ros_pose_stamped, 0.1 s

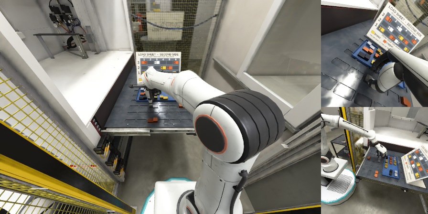R 646 228 65, 3 2 -100, 100 1 3, 34, tips 21 39 176, 33 94 178, 9 94 178, -14 59 84, -31 57 77. Base. Head 0 42. Camera 24 157 562, 74 0 -67, 0 -100 0
pose: {position: {x: 0.6461, y: 0.2279, z: 0.0649}, orientation: {x: 0.703, y: 0.711, z: 0.016, w: 0.004}}
gripper: {position: 0.0335}
thumb: {thumb_x: 0.0212, thumb_y: 0.0388, thumb_z: 0.1762}
index: {index_x: 0.0334, index_y: 0.0935, index_z: 0.1781}
middle: {middle_x: 0.0088, middle_y: 0.0936, middle_z: 0.1777}
ring: {ring_x: -0.0144, ring_y: 0.0589, ring_z: 0.0838}
little: {little_x: -0.0311, little_y: 0.0574, little_z: 0.0768}
base: {forward: 0.0000, left: 0.0000, turn_left: 0.000}
head: {pan: 0.002, tilt: 0.732}

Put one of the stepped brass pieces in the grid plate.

pose: {position: {x: 0.6849, y: 0.2289, z: 0.0834}, orientation: {x: 0.708, y: 0.706, z: 0.015, w: 0.005}}
gripper: {position: 0.0340}
thumb: {thumb_x: 0.0214, thumb_y: 0.0391, thumb_z: 0.1762}
index: {index_x: 0.0334, index_y: 0.0941, index_z: 0.1781}
middle: {middle_x: 0.0088, middle_y: 0.0943, middle_z: 0.1777}
ring: {ring_x: -0.0144, ring_y: 0.0569, ring_z: 0.0917}
little: {little_x: -0.0308, little_y: 0.0567, little_z: 0.0819}
base: {forward: -0.0001, left: 0.0000, turn_left: 0.000}
